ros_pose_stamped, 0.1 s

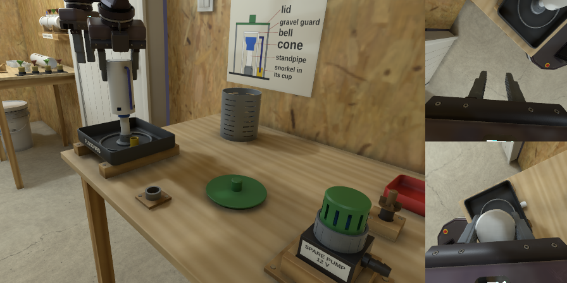R 498 101 201, 16 34 -93, 90 -43 0, 55. L 516 290 222, 0 0 -100, -87 -50 0, 34. Camera 137 -484 301, 72 59 -37, 64 -76 3
right_pose: {position: {x: 0.4976, y: 0.1012, z: 0.2013}, orientation: {x: -0.830, y: -0.524, z: -0.161, w: 0.101}}
right_gripper: {position: 0.0553}
left_pose: {position: {x: 0.5157, y: 0.2899, z: 0.2218}, orientation: {x: 0.865, y: -0.502, z: 0.000, w: 0.001}}
left_gripper: {position: 0.0336}

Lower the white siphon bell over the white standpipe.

right_pose: {position: {x: 0.4975, y: 0.1006, z: 0.1655}, orientation: {x: -0.830, y: -0.524, z: -0.162, w: 0.101}}
right_gripper: {position: 0.0453}
left_pose: {position: {x: 0.5155, y: 0.2898, z: 0.2218}, orientation: {x: 0.865, y: -0.502, z: 0.000, w: 0.001}}
